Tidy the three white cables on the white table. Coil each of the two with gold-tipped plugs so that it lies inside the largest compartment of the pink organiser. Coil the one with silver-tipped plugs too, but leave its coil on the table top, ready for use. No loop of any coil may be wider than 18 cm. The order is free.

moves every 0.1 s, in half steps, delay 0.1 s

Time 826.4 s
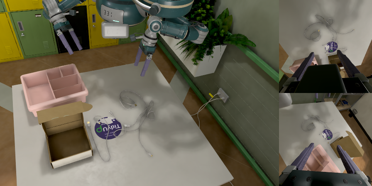C546 R443672471551575457472467410080e399661539 L521680455481597482535490407080e585635477

hold
R500504500 L500504500
R500514500e500514500 L500514500e500514500
R500530500e500530498 L500528500e500530500
R500542500e500542500 L500542500e500542500
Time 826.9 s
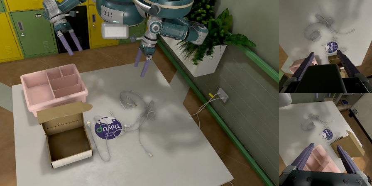C546 R443674471551575457472467410080e399662539 L521682455481597482535489407080e586635477

R500552500e501546506 L500552500e500544502
R500552500e501546506 L500552500e502544502
R500546502e500544502 L500546500e500544502
R500540500e500542498 L500540500e500542500
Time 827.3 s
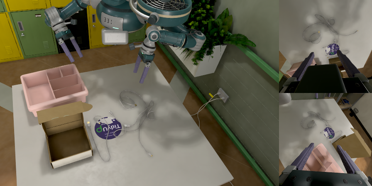C546 R443685471551575457472467410080e400672539 L521693455481597482535490407080e586645477

R500542500e500542500 L500542500e500542500
R500542500e500542500 L500542500e500542500
R500540500e500540498 L500540500e500540500
R500540500e500542498 L500542500e500542500
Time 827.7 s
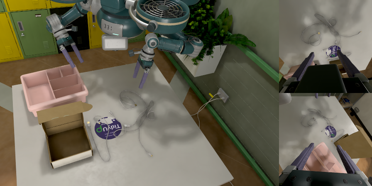C546 R443694471551575457472467410080e400681540 L521702455481597482535490407080e586654477

R500542500e500544498 L500542500e500544500
R500542500e500544498 L500540500e500544500
R500534500e499540494 L500534500e498542498
R500522500e499528494 L500522500e498532498
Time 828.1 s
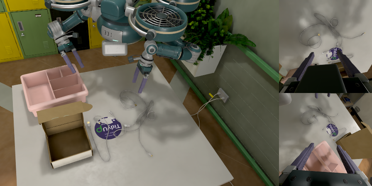C546 R443703471551575457472467410080e399690539 L521711455481597482535490407080e586663477

hold
hold
hold
hold
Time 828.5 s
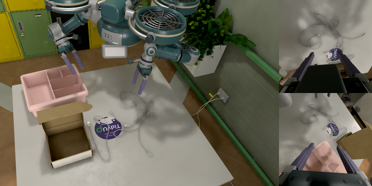C546 R443704471551575457472467410080e399694538 L521713455481597482535490407080e585667477

hold
L499510492500502502493
L498522480501506504472
L497540462503510506500
L492554447502512510460
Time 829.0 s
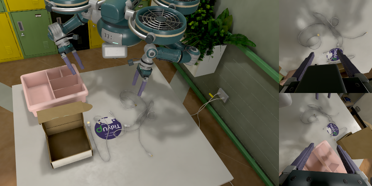C546 R443704471551575457472467410080e399694539 L521715453479596483533490406076e586667477

L491562439502516512467
L492566434502518512472
L492568432500516512500
L490568433501516514500
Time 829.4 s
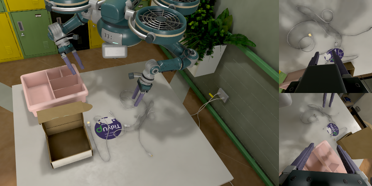C546 R443704471551575457472467410080e399694539 L519727441471595489523495403040e584672477

L490566435501516514500
L493560438498514513500
L494546454498510509500
L495528472499506504500
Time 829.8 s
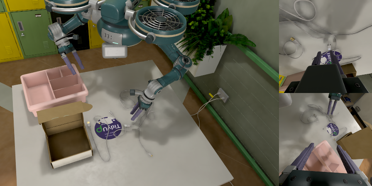C546 R443704471551575457472467410080e399694539 L517741427460592494512498401030e577681473

L497512486498504502500
hold
hold
hold
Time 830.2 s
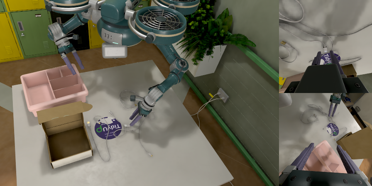C546 R443704471551575457472467410080e399694539 L517745424458591494509498400030e574683472

L494516499502498500500
L488532500504496499500
L484536499
L486530499
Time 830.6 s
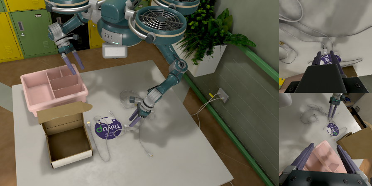C546 R443704471551575457472467410080e399694539 L516748424458591495510499400030e573685471

L492522499
L496516501
L500512500
L500510500
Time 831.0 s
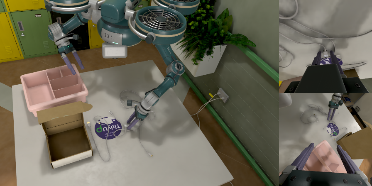C546 R443704471551575457472467410080e399694539 L513753423458591495510500401030e570687471

hold
L502510500
hold
hold
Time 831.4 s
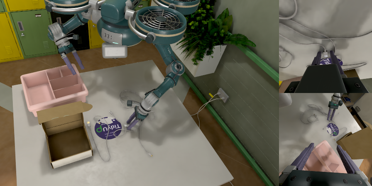C546 R443704471551575457472467410080e399694539 L513754423458591496510500401031e570687471

L500504500
L500500500498500498469
hold
hold
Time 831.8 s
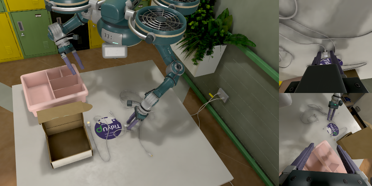C546 R443704471551575457472467410080e399694539 L513754424458591495510500401030e570687471

hold
hold
hold
hold
